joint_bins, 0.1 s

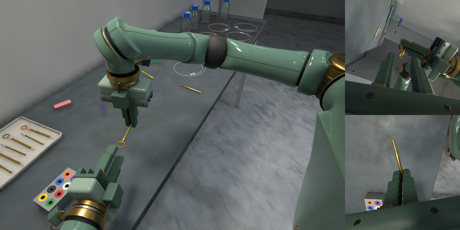R joints 104 22 -69 79 138 -142 21, 599 -125 137, 1 -1 -100, -100 -1 -1, 4. L joints 73 31 -62 85 -49 47 10, 598 -17 129, 7 -100 0, 21 1 98, 28. Torso joints 179. Camera 403 254 517, 17 -74 -66, -97 -23 0

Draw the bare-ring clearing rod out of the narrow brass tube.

128 128 128 128 128 128 128 1 128 125 129 126 125 128 119 64 128
